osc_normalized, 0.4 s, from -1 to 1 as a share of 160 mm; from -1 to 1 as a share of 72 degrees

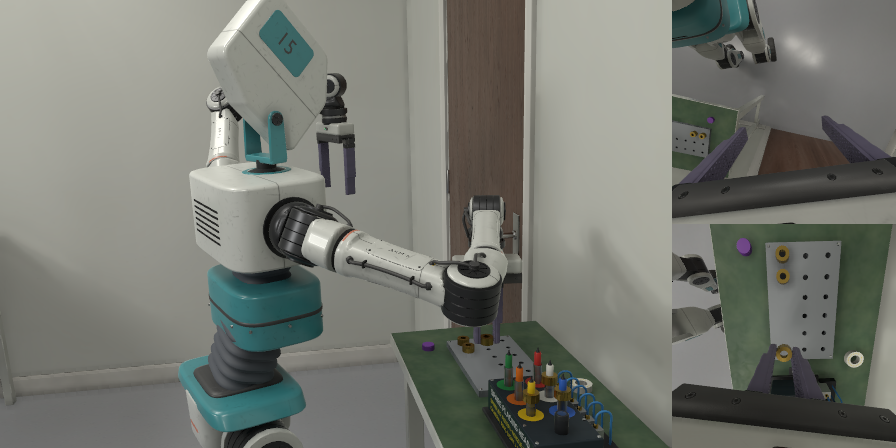R 401 -295 106, 1 1 -100, 85 -52 0, 26. L 360 255 343, 0 0 -100, 0 100 0, 128. Base. Camera -417 -1294 652, 43 87 -23, 89 -45 -5

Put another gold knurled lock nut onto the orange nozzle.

[-0.213, -0.510, 0.265, -0.002, -0.006, 0.228, 0.68, 0.000, 0.000, 0.000, 0.000, 0.000, 0.000, -1.00, 0.000, 0.000, 0.000]
